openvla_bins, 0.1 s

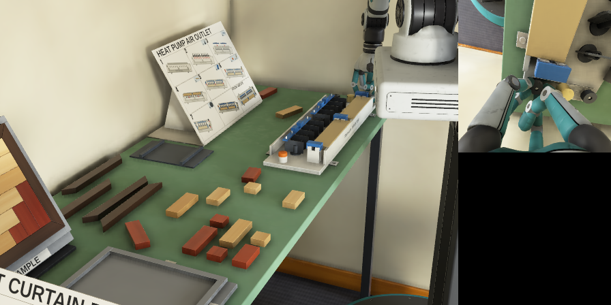R 452 -177 2035, -1 95 31, -37 -30 88, 19, tips 0 -14 148, -20 7 93, 17 12 146, -4 17 146, -13 -4 144. Base. Camera 688, -3 -92 -40

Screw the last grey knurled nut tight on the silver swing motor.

128 128 128 128 128 128 54 128 119 130 128 128 128 129 129 128 127 130 128 126 127 129 128 128 128
